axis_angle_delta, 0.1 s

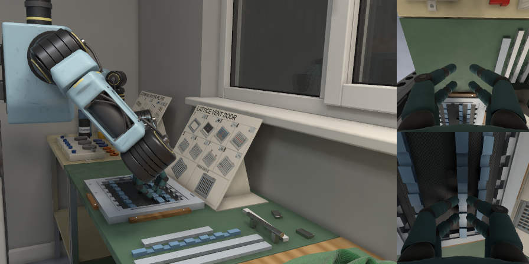R 346 -42 34, 17 1 -98, 98 1 17, 11, tips 19 -14 130, 19 13 130, -19 14 130, -19 -13 130. L 350 376 135, 0 0 -100, 100 1 0, 22, tips 19 19 131, 19 -19 131, -19 -19 131, -19 19 131. Base. Camera -34 -1079 421, 45 87 -18, 89 -45 3

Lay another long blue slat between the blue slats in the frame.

right position: -0.1 0.0 -0.2; rotation: -0.69 0.73 -0.03 0.4; gripper: 0.0; thumb: 0.0 0.8 -0.3; index: 0.0 -1.4 -0.6; middle: 0.0 -1.4 -0.6; ring: 0.0 1.5 -0.6
left rotation: 0.99 -0.12 -0.01 0.1; gripper: 2.2; thumb: 0.0 -0.1 0.0; index: 0.0 0.0 0.0; middle: 0.0 0.0 0.0; ring: 0.0 0.0 0.0
base: 0.0 0.0 0.0
